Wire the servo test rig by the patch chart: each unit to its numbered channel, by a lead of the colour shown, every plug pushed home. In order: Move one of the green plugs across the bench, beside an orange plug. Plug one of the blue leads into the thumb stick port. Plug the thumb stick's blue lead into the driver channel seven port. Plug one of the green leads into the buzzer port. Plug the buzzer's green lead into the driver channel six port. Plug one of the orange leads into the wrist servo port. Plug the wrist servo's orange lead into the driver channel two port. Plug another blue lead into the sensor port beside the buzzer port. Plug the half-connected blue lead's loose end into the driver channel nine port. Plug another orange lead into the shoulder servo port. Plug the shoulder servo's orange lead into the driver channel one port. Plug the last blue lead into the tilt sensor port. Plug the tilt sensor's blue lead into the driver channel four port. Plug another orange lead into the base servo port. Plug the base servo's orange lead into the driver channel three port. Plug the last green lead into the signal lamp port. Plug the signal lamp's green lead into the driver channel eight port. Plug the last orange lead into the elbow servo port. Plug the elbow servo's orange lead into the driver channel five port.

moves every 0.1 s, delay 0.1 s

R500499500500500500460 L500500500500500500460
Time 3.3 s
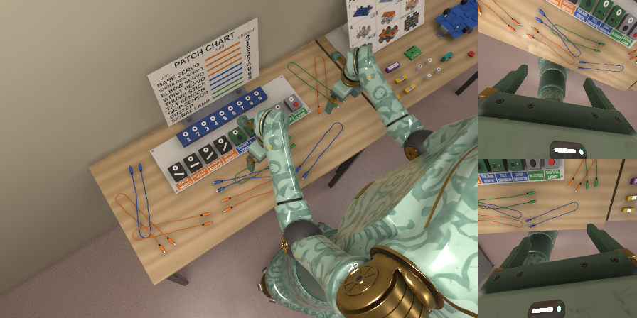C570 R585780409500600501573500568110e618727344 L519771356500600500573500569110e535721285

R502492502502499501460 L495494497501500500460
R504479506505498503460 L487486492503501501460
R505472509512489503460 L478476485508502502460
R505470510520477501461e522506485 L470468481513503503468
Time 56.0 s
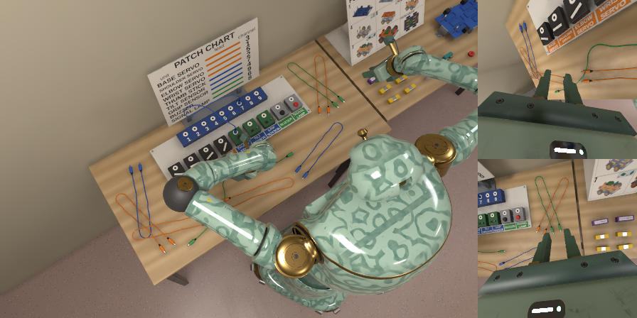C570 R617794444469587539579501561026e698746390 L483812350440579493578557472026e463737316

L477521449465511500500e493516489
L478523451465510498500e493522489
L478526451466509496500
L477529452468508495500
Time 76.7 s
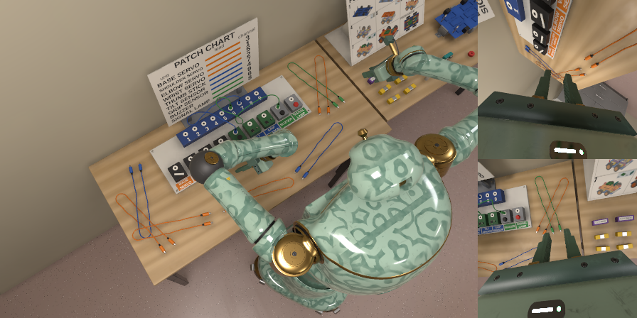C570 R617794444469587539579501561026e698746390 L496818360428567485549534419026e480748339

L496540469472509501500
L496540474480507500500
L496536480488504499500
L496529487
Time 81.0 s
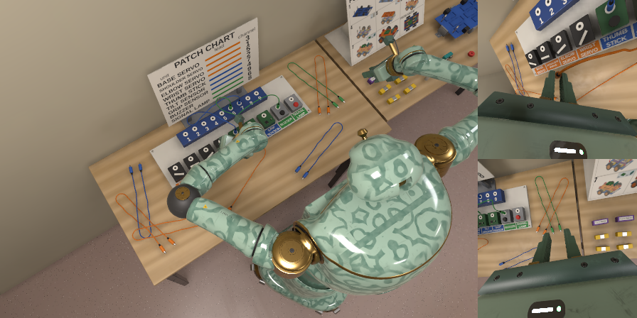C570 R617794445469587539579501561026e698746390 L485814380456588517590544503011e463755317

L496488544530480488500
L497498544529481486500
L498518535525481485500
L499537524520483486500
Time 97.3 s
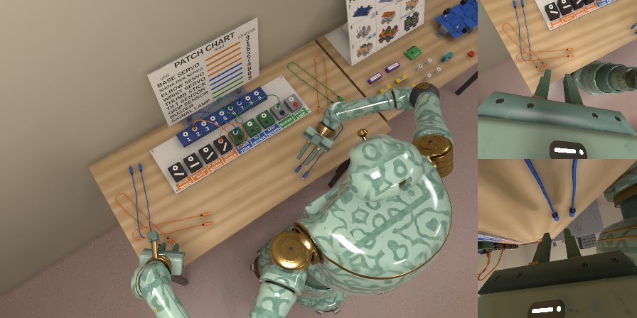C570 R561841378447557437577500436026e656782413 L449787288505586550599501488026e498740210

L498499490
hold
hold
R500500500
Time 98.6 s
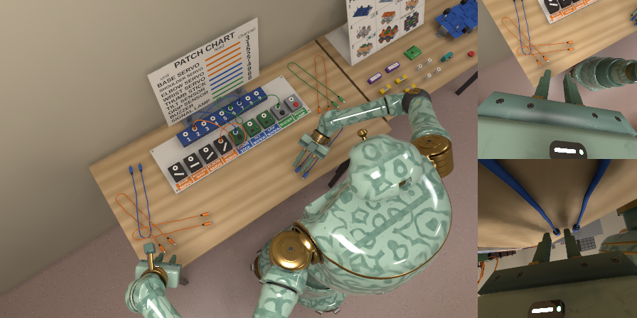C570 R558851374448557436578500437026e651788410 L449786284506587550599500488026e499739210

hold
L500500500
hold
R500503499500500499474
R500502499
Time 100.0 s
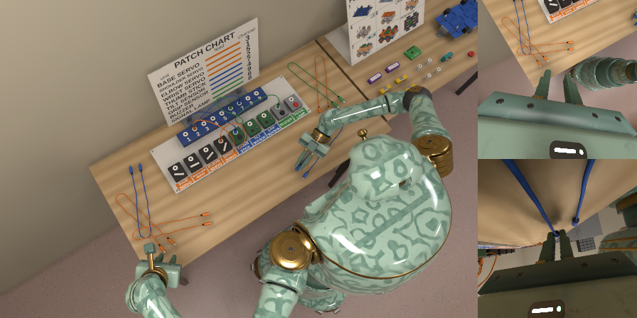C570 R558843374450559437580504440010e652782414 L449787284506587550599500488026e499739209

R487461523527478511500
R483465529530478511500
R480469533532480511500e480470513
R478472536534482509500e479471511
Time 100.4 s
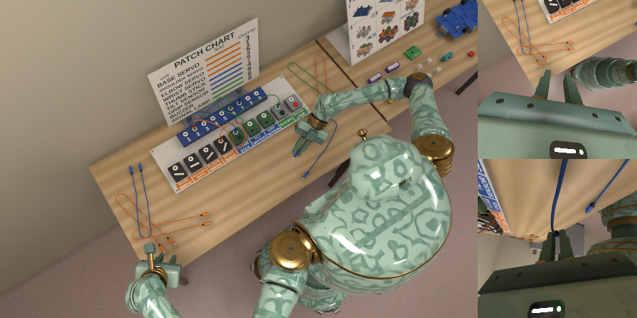C570 R552828385457575450590536475010e645770420 L449787284506587550599500488026e499739209

R477474539535483507500e478474509
R476476541536485505500
R474476543536487504500
R472476544536489503500
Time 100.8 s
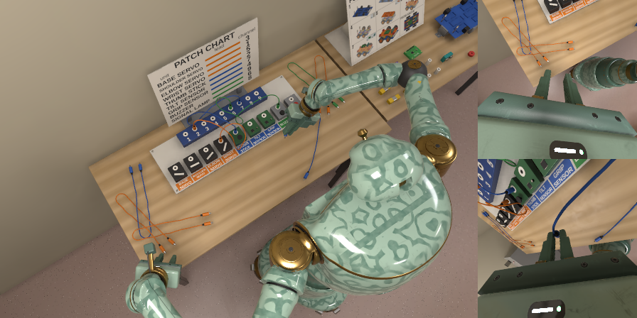C570 R542817402457589484587545520010e635759423 L449787284506587550599500488026e499739209

R472480547536491501500
R472489548536494498500
R477511542533496494500
R484533532529497491500
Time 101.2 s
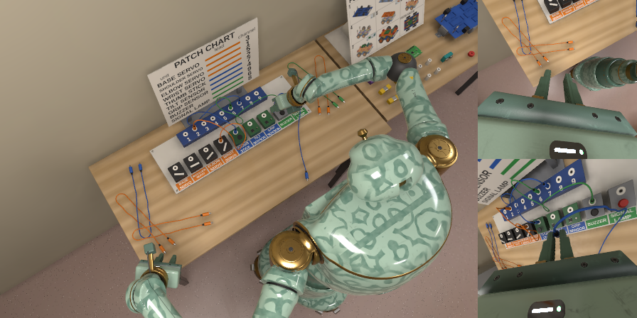C570 R530810422458587525583525550010e621755423 L449787284506587550599500488026e499739209

R492547517521499491500
R498549506514500493500
R501542500507500496500e486521492
R502531499
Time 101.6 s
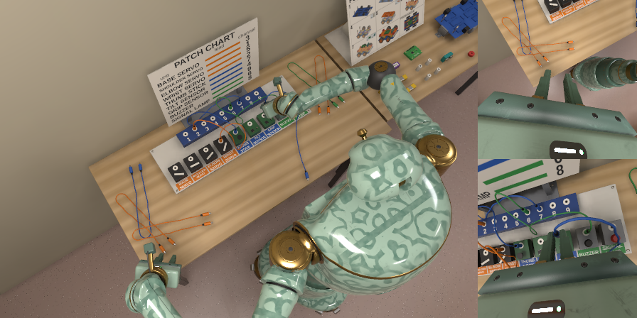C570 R527829429468582548584501555010e611765419 L449787284506587550599500488026e499739209

R502517499
hold
hold
R501501499
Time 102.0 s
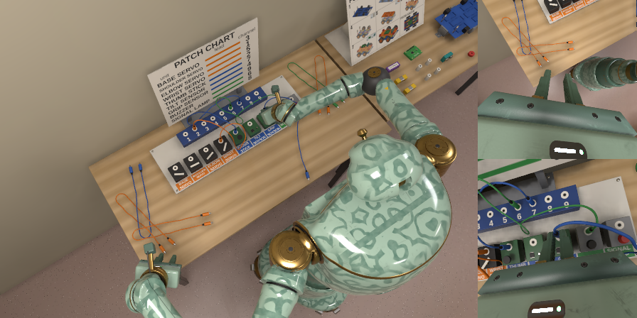C570 R527835428468582548584500555010e611767418 L449787284506587550599500488026e499739209

hold
hold
hold
R501504499
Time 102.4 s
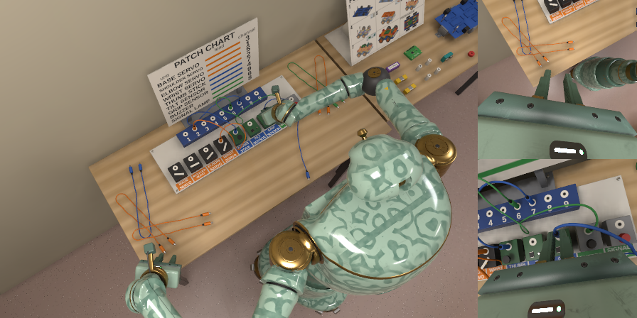C570 R527835428468582548584500555010e611767418 L449787284506587550599500488026e499739209

R501509498
R500511499
R500510500
R501509499
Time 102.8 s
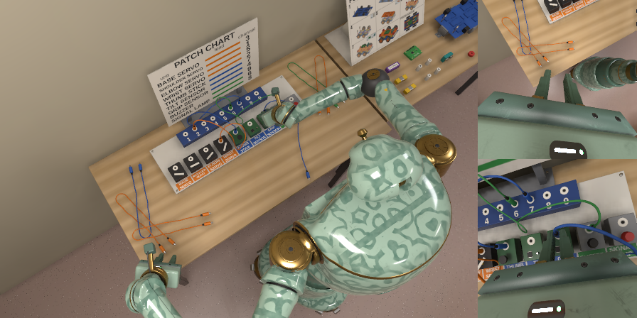C570 R527839428469582548584500555010e610770418 L449787284506587550599500488026e499739209

R501509499
R501511499500500500500
R501513499
R501512499
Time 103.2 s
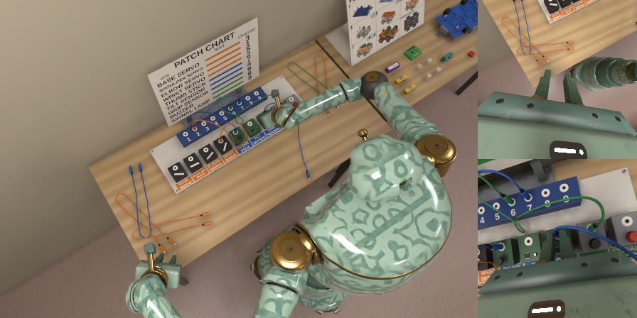C570 R527841428468581550584500554010e610772417 L449786284506586550599500488026e499739209

hold
hold
R501503499
R501499499
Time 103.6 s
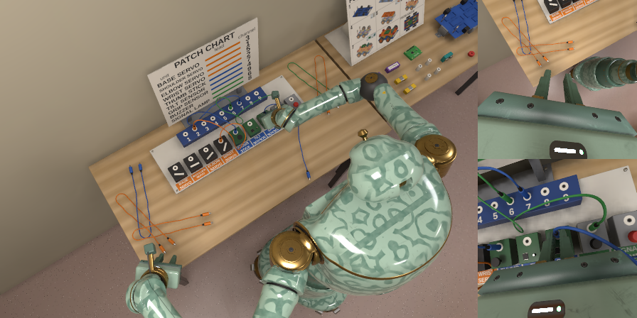C570 R527842428468580550584500554010e610772417 L449787284506586550599500488026e499739209

R501498499
hold
hold
R501498499500500500515
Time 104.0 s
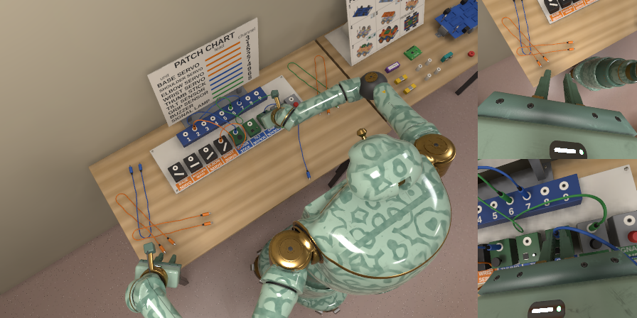C570 R527842428468582548584500555010e610772417 L449787284506587550599500488026e499739209

hold
hold
hold
R502494497
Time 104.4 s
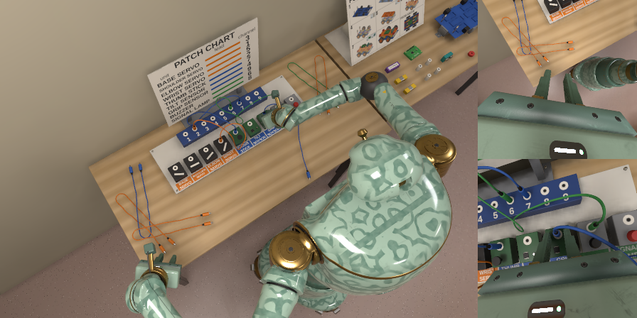C570 R527842428468582548584500555025e611771417 L449787284506587550599500488026e499739209

R507483490e503488504
R515474479497502498500
R524469468491504496500
R530472460482506493500
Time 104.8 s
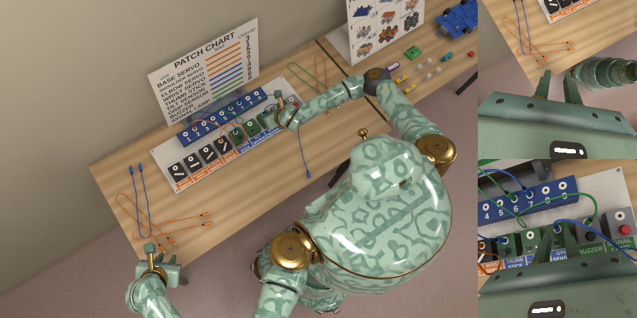C570 R532834421470584546585501553025e614765419 L449787284506587550599500488026e499739209

R533480456473509489500e510476508
R534489454468510485500
R534496454465509484500
R534502455463509483500
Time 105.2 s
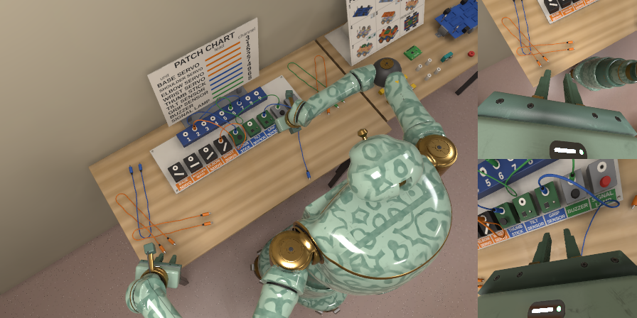C570 R545826403488598513591505542025e618758422 L449787284506586550599500488026e499739209

R533507456462508483500
R531511458462506484500
R530515460462505485500
R526520463463506487500
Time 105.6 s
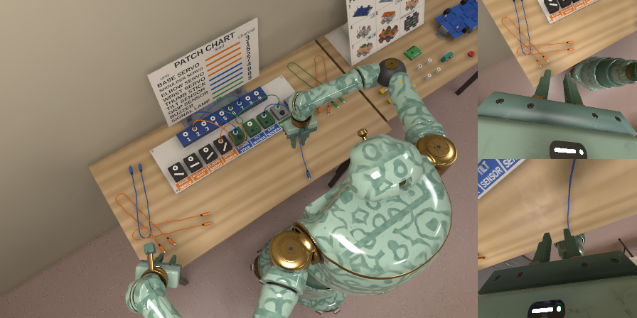C570 R559830385510591460595503530025e623765421 L449787284506586550599500488026e499739209

R521523470467508489500
R515522478474508492500
R509518487481507494500
R504512494489505496500
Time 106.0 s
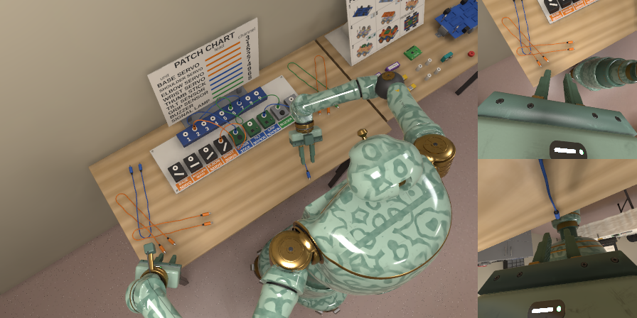C570 R567839373514563424598501519025e625778418 L449787284506587550599500488026e499739209

hold
R500501499499501500500
hold
hold
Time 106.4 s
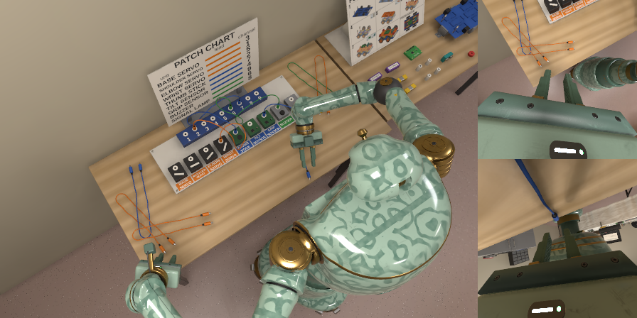C570 R567841372513557419599500516025e626780417 L449787284506587550599500488026e499739209

hold
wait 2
R502506494500498500500
R503513490500497500500
R503519490
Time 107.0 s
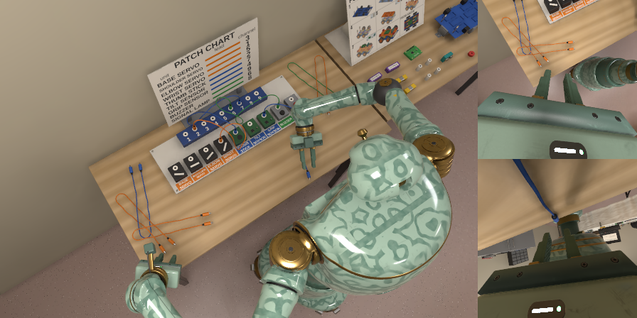C570 R568844370515557419598500518025e625782416 L449787284506587550599500488026e499739209

R502521493500499500500
R502517495
R502512496
R501506498
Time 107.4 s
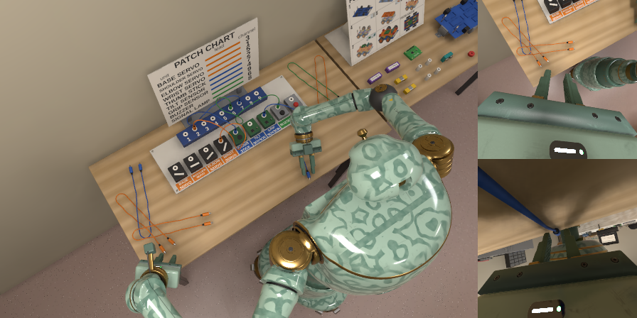C570 R568851368516557419598500519025e623786413 L449787284506587550599500488026e499739209

hold
R501502499501500500500
hold
hold
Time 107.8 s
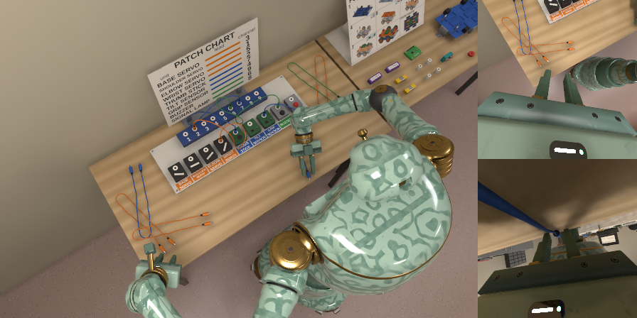C570 R568851368515557419598500519025e624786413 L449787284506587550599500488026e499739209

R501501499500500499475
R500500499
R501500499
hold
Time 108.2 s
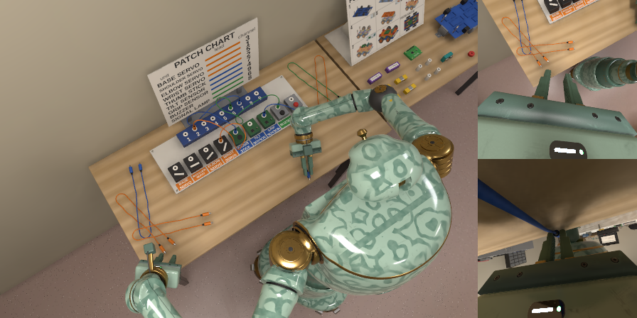C570 R568851368516557419598500519011e623786413 L449787284506587550599500488026e499739209

hold
hold
R500488500502500502500
R499474502504499504500
R495461509507497509500
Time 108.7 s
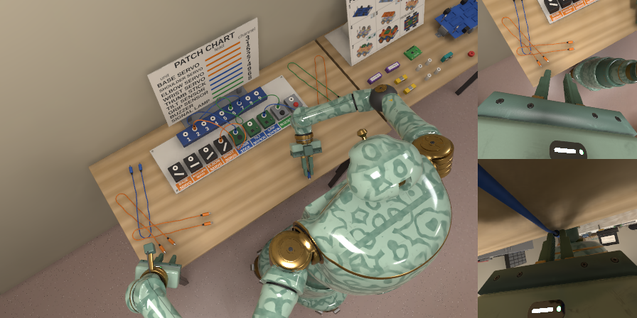C570 R568848368515559421598501519011e626783416 L449787284506587550599500488026e499739209

R490455517510494514500
R484455526515493517500
R479459534518494518500
R476464540519495517500
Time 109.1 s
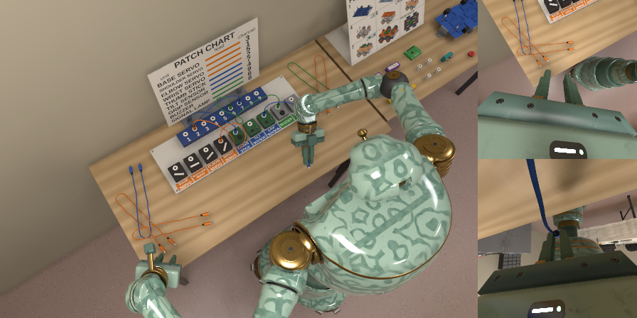C570 R563830376506576435594517529011e630769421 L449787284506586550599500488026e499739209

R474467543520496517500e503478505
R471470546522498516500
R470473548523500515500
R469476550523500514500
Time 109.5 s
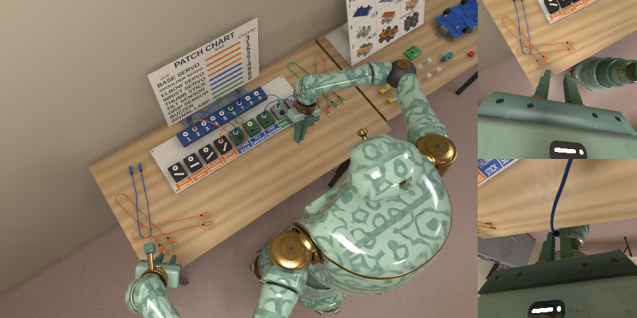C570 R552816396488591461587528540011e630760423 L449787284506587550599500488026e499739209

R468479552523501513500
R467483554523503512500
R467487555523504511500
R468490557523505509500
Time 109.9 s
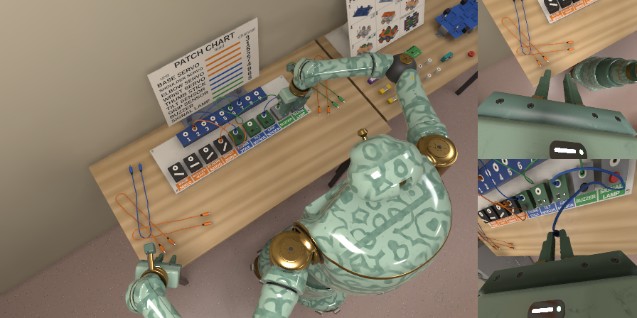C570 R538808418471596493583528548011e626756423 L449787284506587550599500488026e499739209

R469494557523505508500
R471503557524505506500
R474513554524504503500
R480530543521502499500
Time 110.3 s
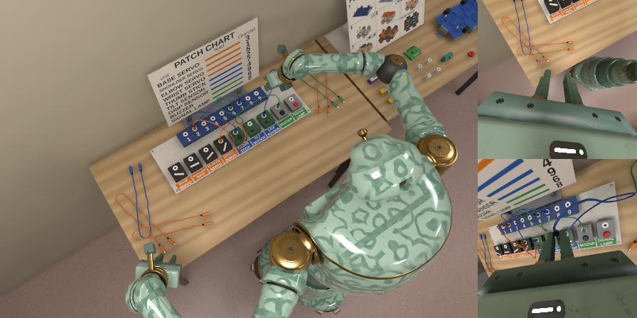C570 R526807443463589526584520550011e616758421 L449787284506587550599500488026e499739209

R486545529518500496500
R493552514514498495500
R498550504510497496500
R501541500506498498500
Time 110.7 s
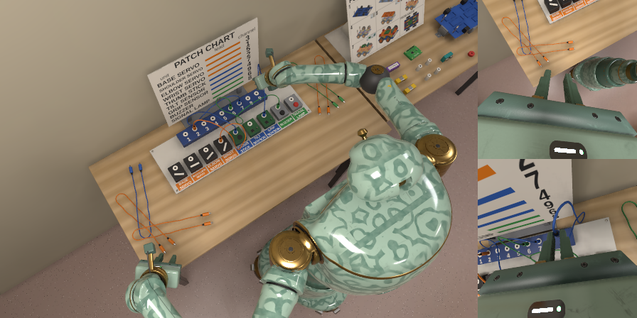C570 R520825454468583546584503554011e608768417 L449787284506587550599500488026e499739209

R502530499
R501517498
hold
hold
